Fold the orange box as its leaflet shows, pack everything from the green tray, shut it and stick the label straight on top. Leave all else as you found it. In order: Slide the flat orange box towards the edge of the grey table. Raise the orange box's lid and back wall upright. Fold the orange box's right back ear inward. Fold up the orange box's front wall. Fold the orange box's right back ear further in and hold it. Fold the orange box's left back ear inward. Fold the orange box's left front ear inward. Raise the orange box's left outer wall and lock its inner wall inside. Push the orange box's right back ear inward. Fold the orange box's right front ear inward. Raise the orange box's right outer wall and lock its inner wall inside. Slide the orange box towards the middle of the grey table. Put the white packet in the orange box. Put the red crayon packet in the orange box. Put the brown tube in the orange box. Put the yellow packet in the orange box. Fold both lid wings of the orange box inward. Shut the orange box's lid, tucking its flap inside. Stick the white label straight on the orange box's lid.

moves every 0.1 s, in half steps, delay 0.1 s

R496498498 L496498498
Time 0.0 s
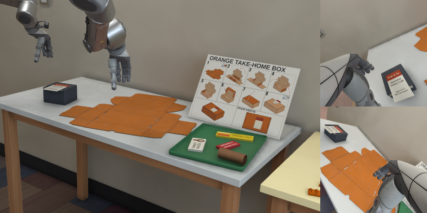C518 R464604643500600500518500598104t509490633i525612635m507613635r489613631e457514539 L372602734500600500482500402104t509510633i525388635m506387635r489387631e283524701

B499497498
R498496499 B497491492
B494481484
B491472477
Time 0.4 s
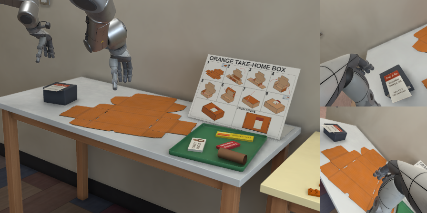C518 R468604639500600499521501598104t509490633i525612635m507613635r489613631e459514534 L378602731500600499479499402104t509510633i525388635m506387635r489387631e290524700

B488463470
B485456463
B483450458
B481446455
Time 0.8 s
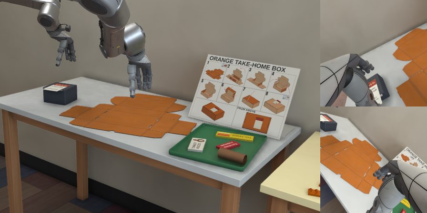C518 R487604617500600500529500596104t509490633i525612635m507613635r489613631e467514518 L405602716500600500471500404104t509510633i525388635m506387635r489387631e310524695

B480444453
B480443452
B480443452
B481445454
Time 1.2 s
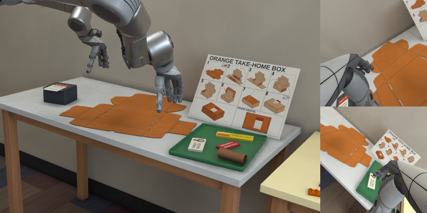C518 R512604579500600500542500591104t509490633i525612635m507613635r489613631e478514484 L444602689500600500458500409104t509510633i525388635m506387635r489387631e346524681

B483450457
B485456462
B487463468
B490471475
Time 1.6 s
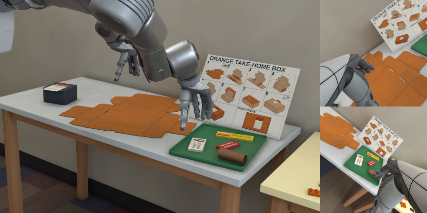C518 R529604544500600500552500585104t509490633i525612635m507613635r489613631e485514452 L475602661499600500448500415104t509510633i525388635m506387635r489387631e378524664

B494479483
B497489491
hold
hold
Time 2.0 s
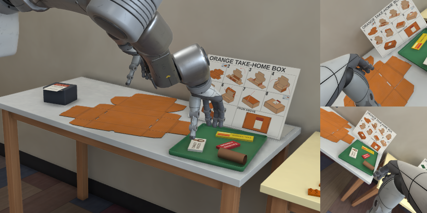C518 R534604530500600500556500583104t509490633i525612635m507613635r489613631e486514438 L485602650499600500444500417104t509510633i525388635m506387635r489387631e390524656

hold
hold
hold
hold
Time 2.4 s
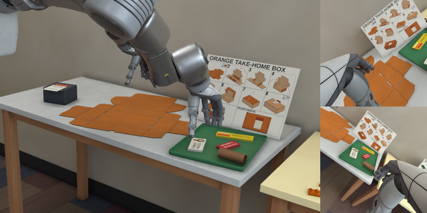C518 R534604531500600500556500583104t509490633i525612635m507613635r489613631e486514438 L485602651500600500444500417104t509510633i525388635m506387635r489387631e391524656

hold
hold
hold
hold
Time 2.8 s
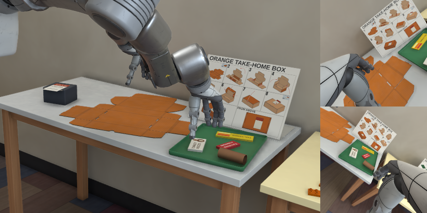C518 R534604531500600500556500583104t509490633i525612635m507613635r489613631e486514438 L485602651500600500444500417104t509510633i525388635m506387635r489387631e391524656

Rt501509501i501511496m500513498r498513496
Rt502516502i501508497m499519495r496518493
Rt505531502i501508496m498519494r495518492
Rt506539500i501508496m498518492r496517490
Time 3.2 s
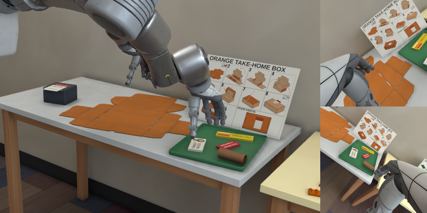C518 R534604531500600500556500583104t511503635i526620632m506628632r486628626e486514438 L485602650500600500444500417104t509510633i525388635m506387635r489387631e391524655

Rt508543493m499518491r497516489
Rt508543484i500508496m500515491r498516488
Rt508539479i500507496m500511493r499512490
Rt508533477i500507496m500508495r499508492
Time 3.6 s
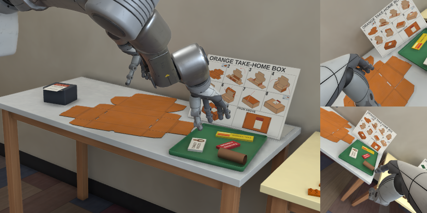C518 R534604531500600500556500583059t522564621i526627628m505652620r482651610e486514438 L485602650500600500444500417104t509510633i525388635m506387635r489387631e391524656

Rt506525477i501507496m500506497r499505495
Rt504516480i501507495m500505497
Ri501507495m500505496r500501499
Ri501507495m500505496
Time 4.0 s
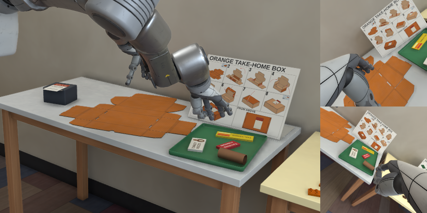C518 R534604531500600500556500583041t529590596i527633625m505659615r481656605e486514438 L485602650500600500444500417104t509510633i525388635m506387635r489387631e391524656

Rm500505496
Ri500507495m500504497
R496496498i500506495m500502498
R495494497i500506494
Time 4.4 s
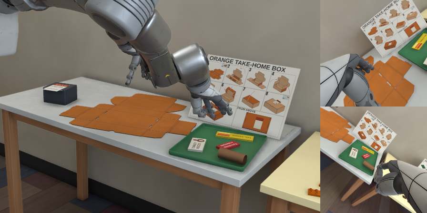C518 R534604531500600500556500583047t529591594i527642618m505665611r481656605e486514438 L485602650500600500444500417104t509510633i525388635m506387635r489387631e391524656

Ri501506494
Ri501508492
Ri501509490
hold
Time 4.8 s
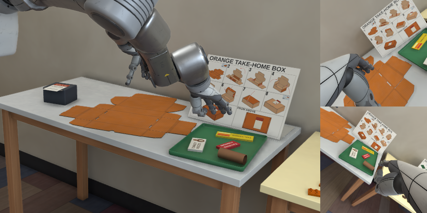C518 R534604531500600500556500583051t529591594i528650610m505665610r481656605e486513438 L485602650500600500444500417104t509510633i525388635m506387635r489387631e391524656

Lt500497501i500497499m500499500
Lt503477505i501486494m500491499r500497499
Lt510438501i503471483m499476495r498485495
Lt516409482i503466476m499461485r495472488
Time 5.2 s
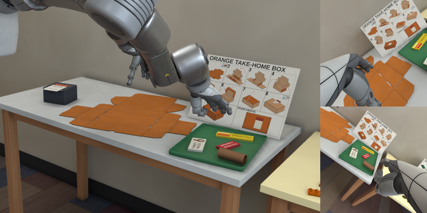C518 R534604531500600500556500583053t529591594i529654605m505665610r481656605e486513438 L485602650500600500444500417093t513483638i526372628m506375634r488381630e391524656

Lt516418468i503471475m498465482r494467480
Lt512446466i502485485m499476483r495479485
Lt506477481m499488489r497489491
Lt502493493i500499499m500494494r499493493
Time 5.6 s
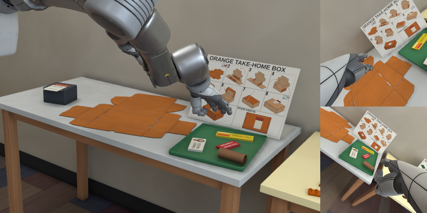C518 R534604531500600500556500583053t529591594i529654605m505665610r481656605e486513438 L485602650500600500444500417042t529400606i529346606m505338614r482349611e391524656

Lt500499498
L496498498t500498498
L498502490495498497500r499497496
Rt500500501 L498508477483494494500
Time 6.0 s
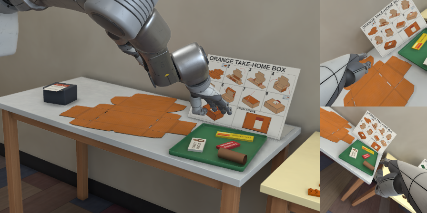C518 R534604531500600500556500583053t529591594i529654605m505665610r481656605e486513438 L485602650500600500444500417040t530396602i529345605m505334610r482346609e391524656

Rt500500502 L500514460471490490500e493520501
Rt500500501 L499518444460486487500e490526502
Rt500500499 L503516428448480483500e485532504
L506508416436474480500e478544505
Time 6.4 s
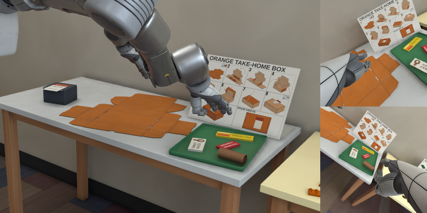C518 R534604531500600500556500583053t529591595i529654605m505665610r481656605e486513438 L486606637510596472452480414040t530395601i529345605m505334610r481346608e388529656

L511496410425466476500e472548506
L515482407414458475500e467560504
Rt500500501 L520462414402448476500e461566503
Rt500500502 L525442432391440477500e455572500
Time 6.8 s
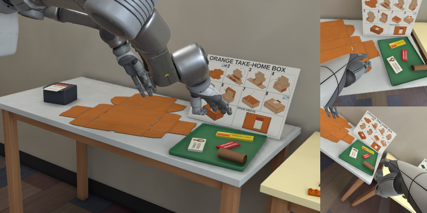C518 R534604531500600500556500583053t529591594i529654605m505665610r481656605e486513438 L490603619534569436467445423039t530395601i529345605m505334610r481346608e383537658

L528422462383432480500e449574499
Rt500500499 L529410501374424484500e443580494
L523408547363416488500e436584489
L512420597355410491500e429586485
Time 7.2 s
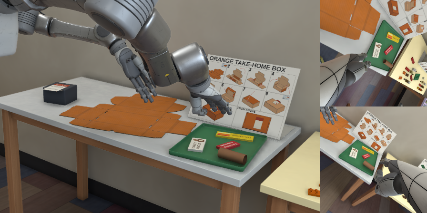C518 R534604531500600500556500583053t529591595i529654605m505665610r481656605e486513438 L500581616580493441484402490039t530395601i529345605m505335610r481346608e370554657

L495444645349406494500e424590478
Rt500500501 L471480684345404497500e421590470
Rt500500502 L449514700349406499500e427580466
Rt500500501 L458516674372420497500e459550475
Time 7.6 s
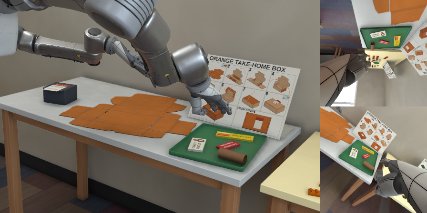C518 R534604531500600500556500583053t529591595i529654605m505665610r481656605e486513438 L496575654592473529461438568039t530395601i529345605m505335610r481346608e354570654

Rt500500499 L496490621409438495500e507508490
L531466573438454498500e545474504
L542470546450464506500e558460509
L539486529454470515500e560454510
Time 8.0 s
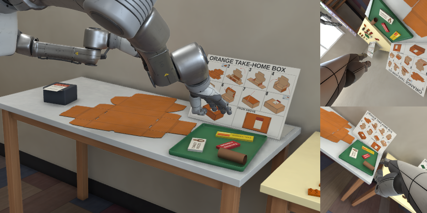C518 R534604531500600500556500583053t529591595i529654605m505665610r481656605e486513438 L498573674576495565436474572039t530395601i529345605m505335610r481346608e356569653

Rt500500501 L533504514455474522500e558450509
Rt500500502 L517524511450472529500e552450508
Rt500500501 L480556535430458532500e534462508
Rt500500499 L424590572400432531500e502484510
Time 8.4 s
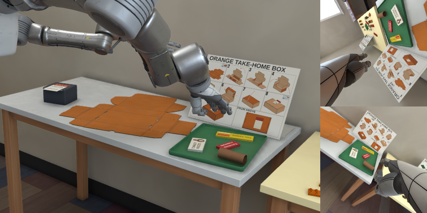C518 R534604531500600500556500583053t529591596i529654605m505665610r481656605e486513438 L501580681554539575422490562039t530395601i529345605m505334610r481346608e368558656

L365606600384410527500e464502518
L318592610393402523500e429510527
L291560606414408520500
Rt500500501 L287534591431416517500
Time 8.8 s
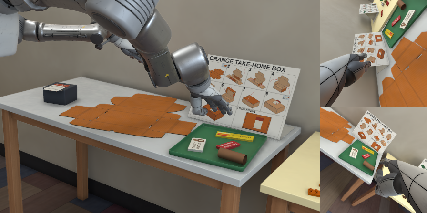C518 R534604531500600500556500583053t529591595i529654605m505665610r481656605e486513438 L466601700503591541400502502039t530395601i529345605m505334610r481346608e354560661

Rt500499502 L300518570443422516500
Rt500500501 L319508549452432516500
Rt500500499 L343500533461442516500
L365494524468450515500
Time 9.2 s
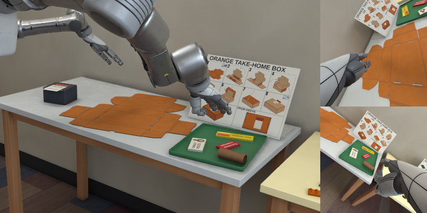C518 R534604531500600500556500583053t529590596i529654605m505665610r481656605e486513438 L431605709483598505409487460039t530395601i529345605m505334610r481346608e338562663

L389490516475460514500
L412488510481470511500
Rt500500501 L437490506487478507500
Rt500500502 L461492503493486505500
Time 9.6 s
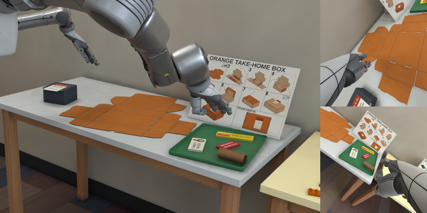C518 R534604531500600500556500583053t529591595i529654605m505665610r481656605e486513438 L409603711477596483424471441039t530395601i529345605m505334610r481346608e325561664

Rt500500501 L482494500
Rt500500499
hold
hold
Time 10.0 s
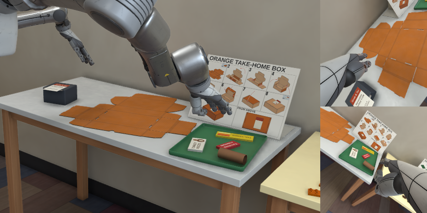C518 R534604531500600500556500583053t529591595i529654605m505665610r481656605e486513438 L406603711476595480427469439039t530395601i529345605m505334610r481346608e322561665

L497498501
Rt500500501
Rt500500502
Rt500500501 L496498500
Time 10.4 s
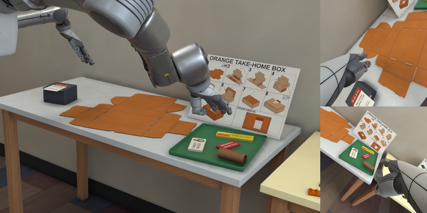C518 R534604531500600500556500583053t529591596i529654605m505665610r481656605e486513438 L406602711476595480427469439039t530395601i529345605m505334610r481346608e322560665

Rt500500499
Rt500500498
hold
hold
Rt500500501e498514499
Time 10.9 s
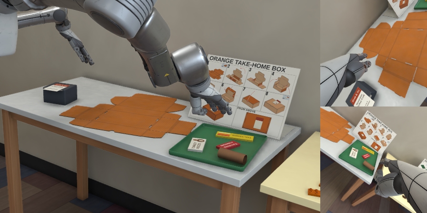C518 R534604531500600500556500583053t529591594i529654605m505665610r481656605e486513438 L406602711476595480427469439039t530395601i529345605m505334610r481346608e322560665

Rt500500502e487540491
Rt500500501e476564486
Rt500500499e469582487
Re464594491
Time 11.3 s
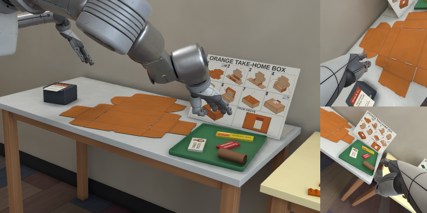C518 R534604531500600500556500583053t529591596i529654605m505665610r481656605e483520436 L406602711476595480427469439039t530395601i529345605m505334610r481346608e322560665

Re461604498
Re461606507
Rt500500501e463602515
Rt500500502e477568515
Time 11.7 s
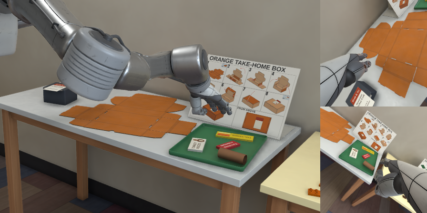C518 R534604531500600500556500583053t529591595i529655605m505665610r481656605e472546436 L406602711476595480427469439039t530395601i529345605m505334610r481346608e322560665

Rt500500501
Rt500500499
hold
hold
R494500553500498500500
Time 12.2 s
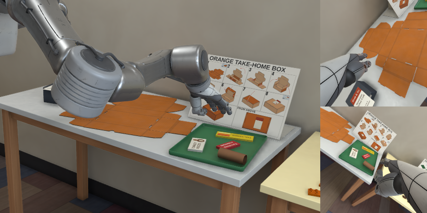C518 R534604531500600500556500583053t529591595i529655605m505665610r481656605e471549436 L406602711476595480427469439039t530395601i529345605m505334610r481346608e322560665

R489502608498494499500t500500501
R488502637497492501500t500500502
R488502637497492501500t500500501
R487502634500492500500t500500499
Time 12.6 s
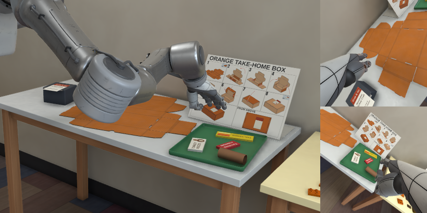C518 R532605548499600498553502585053t529591596i529655605m504665610r481656605e481555448 L406602711476595480427469439039t530395601i529345605m505334610r481346608e322560665

R486500632500492500500
R484500631500492500500e547550622
R485500633502492501500
R485502633502492501500t500500501
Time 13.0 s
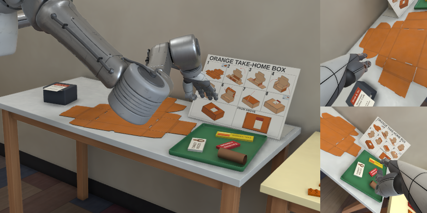C518 R530606579499600496547504588053t529591595i529655605m504665610r481656605e495567478 L406602711476595480427469439039t530395601i529345605m505334610r481346608e322560665

R488502632500492500500t500500502
R488502632500492500500t500500501
R487502634500492500500t500500499
R486502632500492500500t500500498
